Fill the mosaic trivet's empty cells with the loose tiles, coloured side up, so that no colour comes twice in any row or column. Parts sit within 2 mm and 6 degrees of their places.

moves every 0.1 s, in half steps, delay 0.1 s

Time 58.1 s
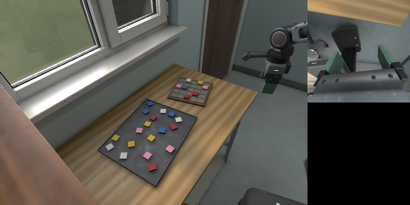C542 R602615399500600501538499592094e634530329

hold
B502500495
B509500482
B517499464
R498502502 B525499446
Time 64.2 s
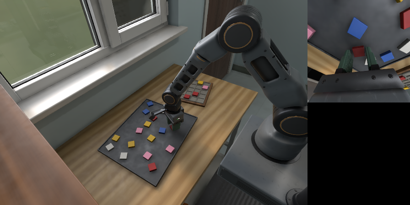C542 R507666394500600500457500590037e551546373

R500508500
hold
hold
R500500500500500500489
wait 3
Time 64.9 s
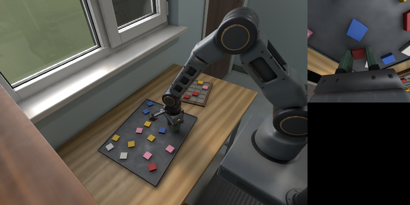C542 R507666394500600500457500590037e550547373

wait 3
R500500500500500500495
hold
hold
R500490500
R500476502
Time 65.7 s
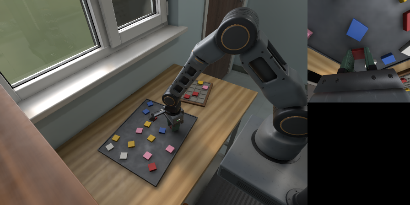C542 R507666394500600500457500590029e550546373

R503458510500506500500
R506446524500514500500
R511444551500520500500
R519454577500524500500
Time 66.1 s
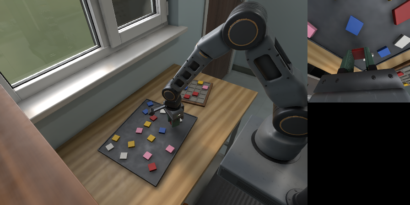C542 R508657398500600500463500593029e556542373

R525474599500526500500
R525490607500526500500
R525498611500526498500
R525500611500528500500
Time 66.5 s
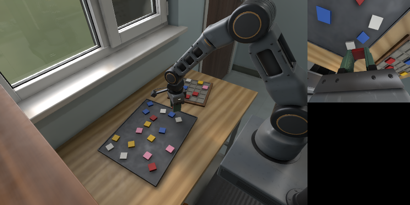C542 R512652418500600499481500598029e560544382

R527502610502528500500
R527502610502526500500
R525500611502526500500
R525500611500528500500
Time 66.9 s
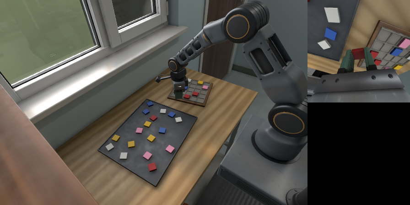C542 R518652441500600500500500600029e562550393

R525502609500528500500
R525502609500526500500
R525502611502526500500
R525504609502526500500
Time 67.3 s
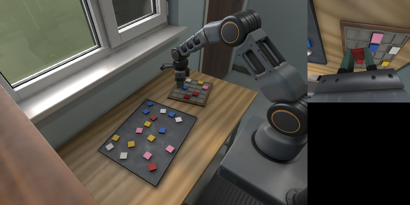C542 R524652464500600499520501598029e563561405

R525510599502524500500
R520512587502522500500
R515516571500518500500
R512518555500514500500
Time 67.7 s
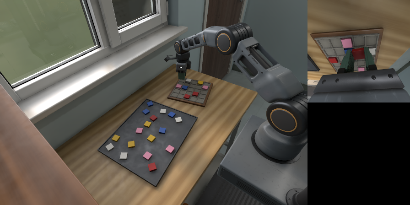C542 R529654486500600499538501593029e565576415

R508520534502510500500
R503516518
R500510506500502500500
hold
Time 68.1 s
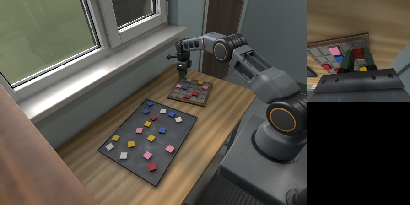C542 R530658491500600500542500591029e565583418

hold
hold
R500514498
R500528496500502500500
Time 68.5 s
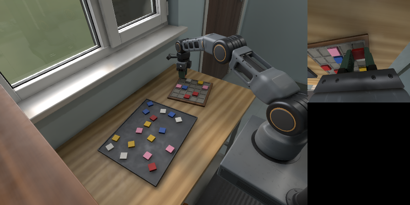C542 R530660490500600500542500591029e565583418

R500532496
R500522498
R500514500
R500508500
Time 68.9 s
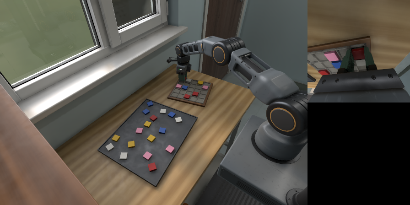C542 R530664490500600500543500590029e565585418

R500504500
R500502500502500500510
R500500500500500500508
R500500500
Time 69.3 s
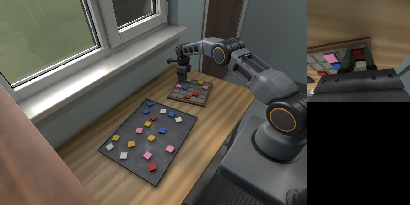C542 R530664490500600500543500590029e564586418

hold
hold
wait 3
R500488500
R500474496
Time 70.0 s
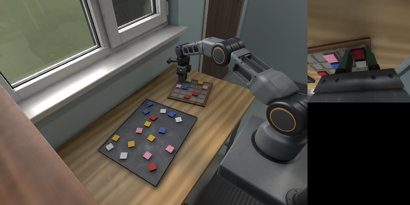C542 R530664490500600500543500590037e565585418

R493460486502498500500
R484452471500494500500
R470456444500492500500
R459468419500492500500
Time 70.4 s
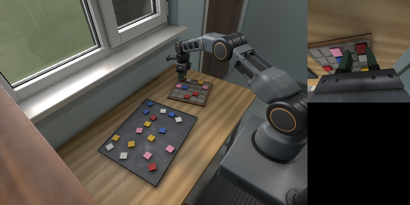C542 R527655484500600500540500592037e564575414

R452484405500492498500
R449494401500490498500
R447500399498490500500
R447498399498490500500
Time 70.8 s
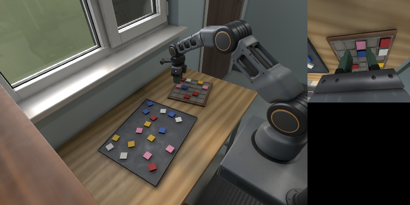C542 R518653466501600501535499594037e559562403

R447500399498490500500
R449500401500490500500
R449504401500492500500
R450506403500492500500
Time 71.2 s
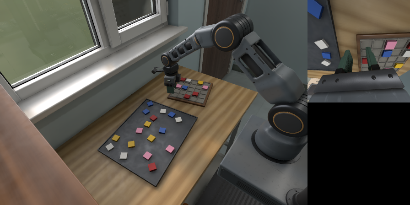C542 R505653442500600501527499596037e554555393

R454512411498492500500
R459516421498492500500
R468522438498492502500
R477528453
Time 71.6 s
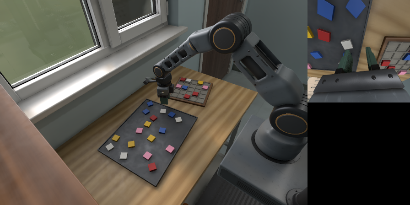C542 R497657426500600500522500598037e549554386

R486528475500496500500
R493522486
R498512496
hold
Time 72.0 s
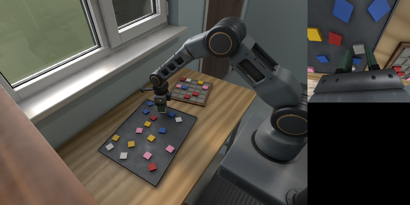C542 R495661422500600500520500598037e547556385

hold
hold
R502510502500498500500
R504520504500496500500
R504524504
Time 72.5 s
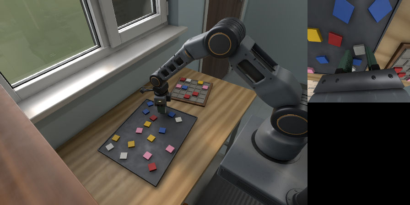C542 R495663422500600500519500598037e546557386

R502518502
R500512502
hold
R500504500
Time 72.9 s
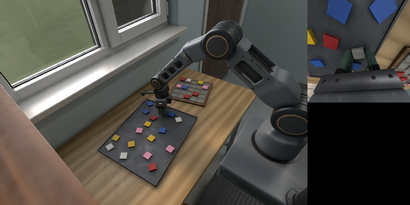C542 R495666423500600500518500598037e546559387

R500502500500500500488
hold
hold
hold
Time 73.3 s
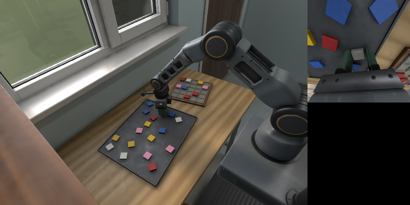C542 R495667423500600500518500598037e546559387

hold
hold
hold
R500498500500500500495
hold
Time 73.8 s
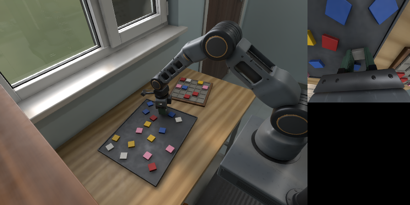C542 R495666423500600500518500598029e546559387

hold
hold
R500490500
R500476500500502500500
R502468504500514500500
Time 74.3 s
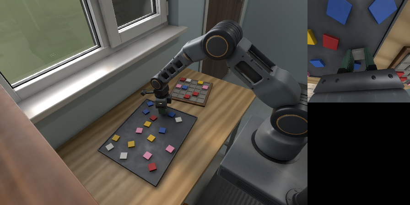C542 R495664423500600500519500598029e546558386

R505466508500528500500
R507466514500536500500
R509468519500538500500
R514476525500538500500
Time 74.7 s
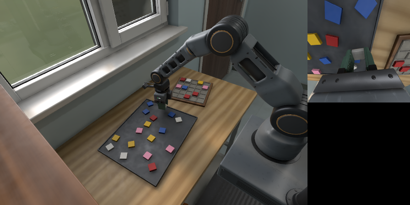C542 R497656426500600500544500590029e549554386

R516482529500538500500
R516484531500538500500
R516488533500538500500
R518492533500538500500
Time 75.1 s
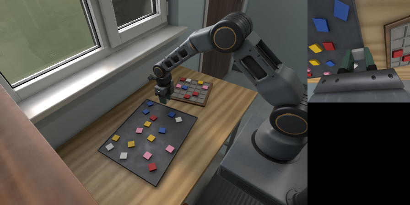C542 R500654433500600500567500574029e552553388

R518496533500536500500
R518498533500536500500
R518500533500536500500
R518498535500538500500
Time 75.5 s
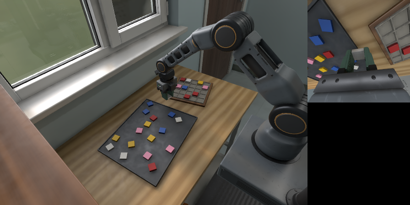C542 R504653439500600500582500557029e554554391

R518500533500538500500
R518500533500538500500
R518500533500536498500
R518500535500536498500
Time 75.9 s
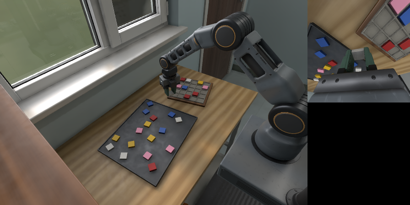C542 R508653446500600500595500532029e556556395

R518502535502538500500
R520502533502538500500
R518502533500538500500
R518504533500536500500
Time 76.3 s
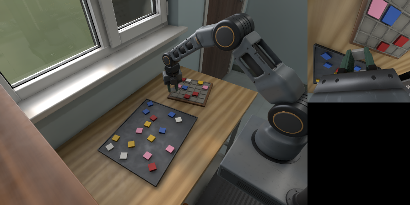C542 R512654454500600500600500502029e557558398

R518504533500536500500
R518506533500536500500
R518508533500538500500
R516512531500538500500
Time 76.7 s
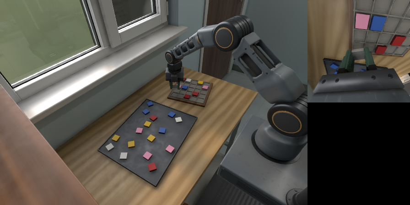C542 R515655460500600500598500479029e559561402

R516514527500536500500
R511518521500528500500
R507518514502520500500
R502512506502510500500
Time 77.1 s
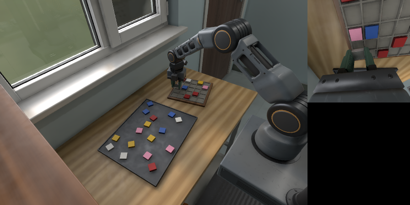C542 R518658464500600500591500458029e559564405

hold
R500500500
hold
R500502498
R500512498
R498522496
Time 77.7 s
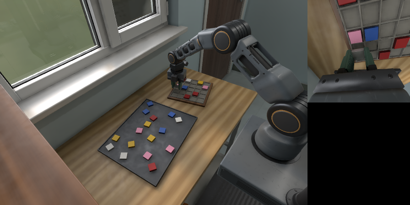C542 R518660464500600500590500457029e559565405

R498524498
R498520498
R500512500
R500508500
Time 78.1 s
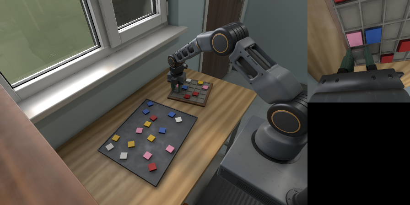C542 R518664464500600500590500457029e558567406

hold
R500502500500500500510
R500502500500500500508
hold
hold
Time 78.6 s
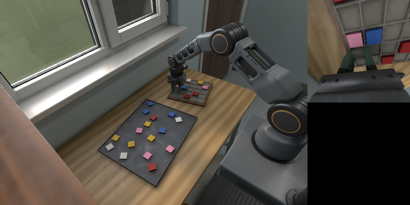C542 R518665464500600500590500457037e558567406

hold
hold
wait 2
R500486500
R500472496500496500500
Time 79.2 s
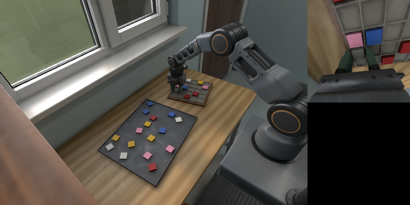C542 R518664464500600500590500457037e558567406

R497460486500482500500
R494456476500468500500
R490462465500462500500
R489472453500460500500
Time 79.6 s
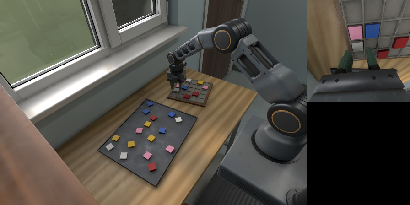C542 R516655459500600501597501475037e559560402

R486484447500460500500
R486490445500462500500
R486494445498462500500
R486496445498460500500
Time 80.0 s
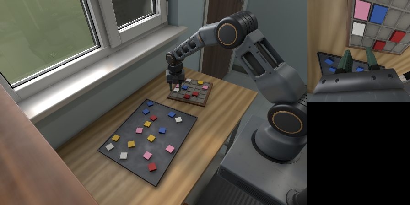C542 R514653449499600501600501500037e559554395

R486500445500460500500
R486500443500460500500
R486500443500462498500
R486502443500462498500
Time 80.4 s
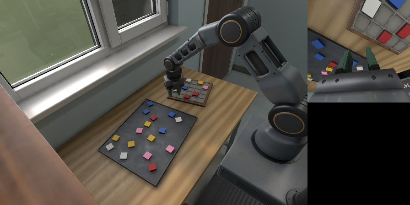C542 R511653436500600501595500532037e558550389

R486504443500460500500
R488506445498460500500
R488510445498462500500
R486514447500462500500
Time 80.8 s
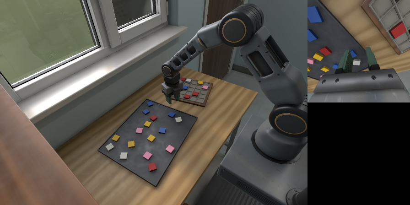C542 R508654426500600500584500555037e556548384

R487522451500462500500
R489528459500464500500
R494528472498472500500
R497524486498482500500
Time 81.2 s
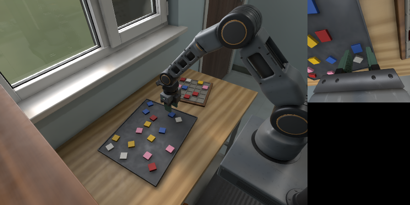C542 R506659416500600500565500576037e553548382

R500514496
hold
hold
R500500500
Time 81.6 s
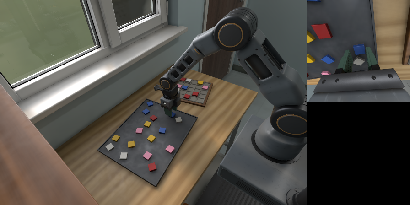C542 R506661415500600500563500578037e552549382

R500502500
R502510502
R502520504500498500500
R502522504
R500518502
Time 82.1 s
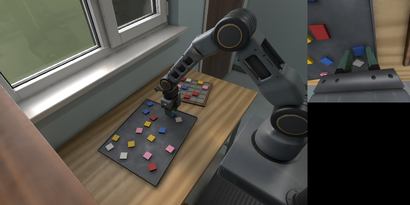C542 R506665416500600500562500578037e551551383

R500512500
R500508500
hold
hold
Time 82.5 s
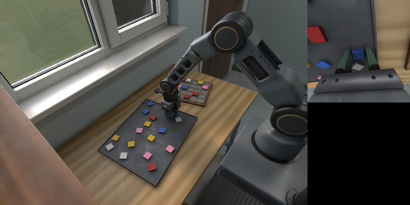C542 R506666416500600500562500579037e550552384

R500500500500500500488
hold
hold
hold
hold
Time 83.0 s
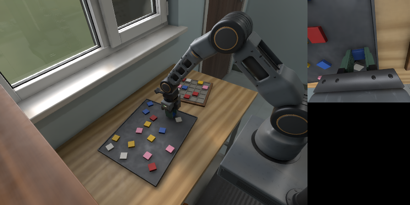C542 R506666416500600500562500579029e550552384

hold
R500500500500500500495
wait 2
R500488500500502500500
R500474502500504500500
R502462506500516500500
R503458514500530500500
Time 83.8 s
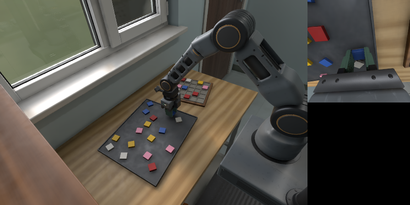C542 R506662416500600500566500575029e552550383

R504460524500538500500
R506466532500540500500
R509476540500540500500
R509482544500540500500
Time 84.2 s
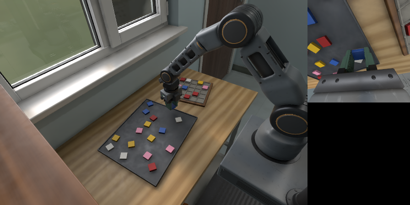C542 R508654424500600500586500551029e556547383

R509490546500540500500
R509494546500538500500
R509496548500538500500
R509498548502538500500
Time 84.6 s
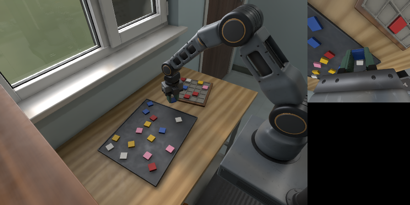C542 R509653433499600500597501525029e557549388

R509500548502538500500
R509502548500538498500
R509502548500540500500
R509504546500540500500
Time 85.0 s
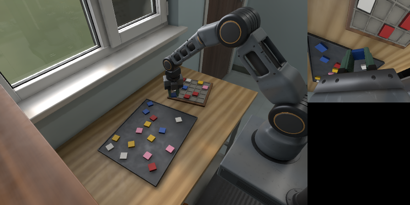C542 R511653442500600500600500500029e557553393

R509504546500538500500
R509508546500538500500
R509512546502538500500
R509518542502538500500
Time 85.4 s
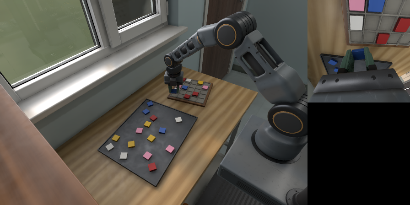C542 R513655451500600500596500472029e558557398

R506520530500530500500
R503520516500518500500
R500512506500508500500
hold
